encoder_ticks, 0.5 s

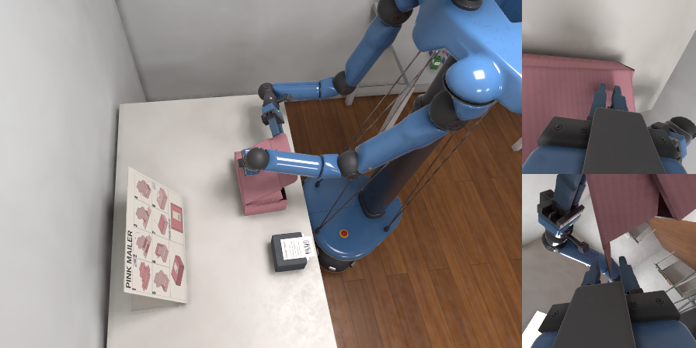R joints 10 7 78 89 -100 28, 466 -60 967, 0 100 0, -54 0 -84, 36. L joints -11 27 73 26 -90 14, 605 13 907, 7 -46 -88, 0 -88 47, 14. Torso joints 724. Base. Camera 761 772 2180, -14 -48 -87, -98 19 5
2161,2124,2939,3060,911,2362,36,1923,2360,2878,2347,1021,2212,14,724,0,0,2048

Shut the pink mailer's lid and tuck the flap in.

2147,2121,2942,3061,925,2363,0,1923,2359,2878,2347,1022,2212,14,724,0,0,2048
